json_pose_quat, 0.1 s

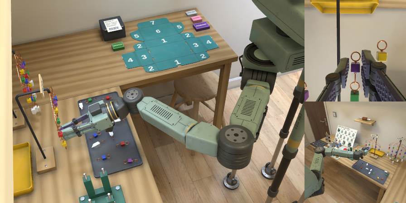R 909 -29 183, 98 1 -21, -1 100 0, 19. Base. Camera 813 715 983, -19 -68 -71, -95 30 -4
{"arm": {"position": [0.909, -0.029, 0.183], "rotation": [0.629, -0.005, 0.777, 0.002], "gripper": 0.019}, "base": [0.000, 0.000, 0.000]}

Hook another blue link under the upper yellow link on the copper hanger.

{"arm": {"position": [0.906, -0.029, 0.183]}}
